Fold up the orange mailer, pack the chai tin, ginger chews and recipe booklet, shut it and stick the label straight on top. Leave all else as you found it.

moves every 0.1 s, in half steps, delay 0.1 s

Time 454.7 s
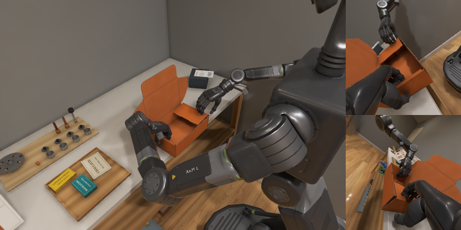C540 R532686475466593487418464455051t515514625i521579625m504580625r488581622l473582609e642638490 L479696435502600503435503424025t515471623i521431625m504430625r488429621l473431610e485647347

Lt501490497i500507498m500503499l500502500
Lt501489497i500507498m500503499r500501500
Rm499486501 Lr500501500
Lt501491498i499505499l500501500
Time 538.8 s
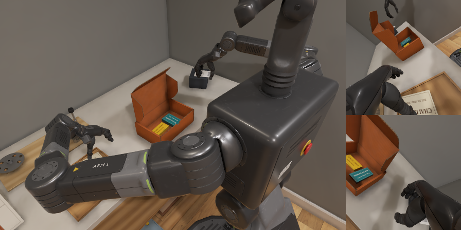C540 R532657513503600500412502548047t515516624i521577626m504578626r488579622l473581609e625615473 L412680414500600500440500420096t515512623i521394624m504394625r487393621l472396602e427614330

L462520486500534500500
L474540489500526500500
L486542493500514500500
L494524496501506502500
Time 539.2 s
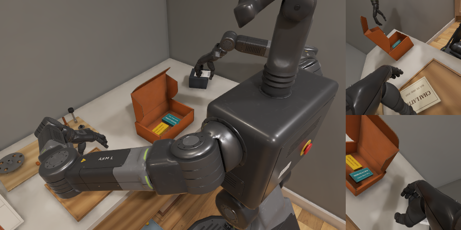C540 R532657513503600500412502548047t515516624i521577626m504578626r488579622l473581609e625615473 L406687412501600500426500433096t515512623i521394624m504394625r487393621l472396602e430619340

hold
hold
hold
hold
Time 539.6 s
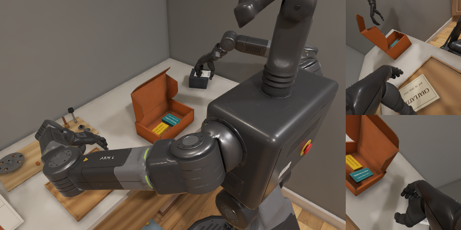C540 R532657513503600500412502548047t515516624i521577626m504578626r488579622l473581609e625615473 L406688412500600500425500433096t515512623i521394624m504394625r487393621l472396602e430619340

Lr500507501l500501501
Li501500500m501500500r500533498l501517507
Li502500500m502500500r502561474l505549500
Li502500500m502500500r503554453l507562474
Lr503528451l505542454
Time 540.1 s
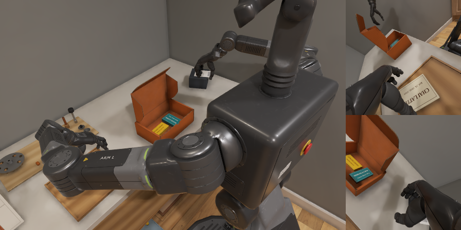C540 R532657513503600500412502548047t515516624i521577626m504578626r488579622l473581609e625615473 L406688412500600500426500433096t515512623i523394624m505394625r487446607l475434607e430619340

Lr501506471l502514461
Ll500499483
Lr500500498l501500495
L500506496t500498501i500503501m500501500r500500499l501500497
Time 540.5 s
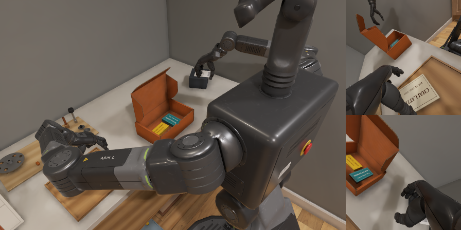C540 R532657513503600500412502548047t515516624i521577626m504578626r488579622l473581609e625615473 L406688412500600500426500433096t515512623i524394624m506394625r490460567l478461562e430619340

L500518489t500494502i500505502m500503500r500500498
L498530486t500497501i500503501m500504500r500500499
L498534486
L500534489
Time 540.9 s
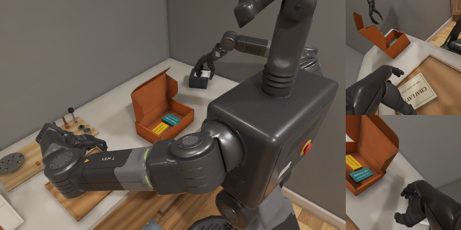C540 R532657513503600500412502548047t515516624i521577626m504578626r488579622l473581609e625615473 L405692410500600500426500433096t515508624i523398626m506397625r490460566l479461560e431622340

L501530493
L500526496498500501500
L501526497
L502522499500500500500
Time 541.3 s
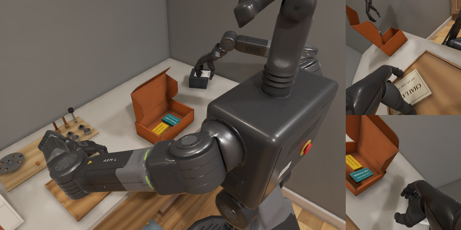C540 R532657513503600500412502548047t515516624i521577626m504578626r488579622l473581609e625615473 L405699409500600499426499433096t515509624i524398625m506398625r490460566l479461560e432625343

hold
hold
hold
Lt500498500i500502500m500503500
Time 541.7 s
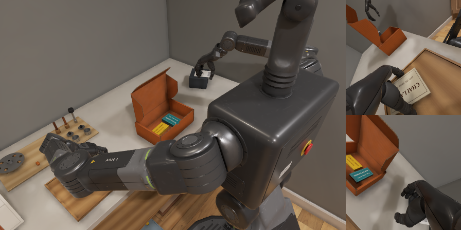C540 R533657513503600500412502548047t515516624i521577626m504578626r488579622l473581609e625615473 L405701409500600501426501433096t515509624i524398625m506398625r490460566l479461560e433626343

Lt500492500i500508500m500509500
Lt500488500i500512500m500513501
L500502496t500496501i500501500m500504501
Lt500490502i500502501m499508501r500499498l500499498
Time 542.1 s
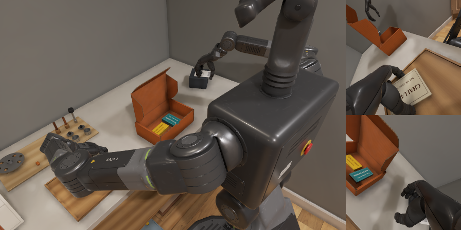C540 R533657513503600500412502548047t515516624i521577626m504578626r488579622l473581609e625615473 L406701410500600501425501433084t515502624i524406625m507401625r490460566l479461560e433626344

Lt501484502i499507502m499510501r500500497l501500497
Lt501484501i499509501m499512500r500500497l501500497
Li499510501m500509500r500500497l501500497
Lr500500497
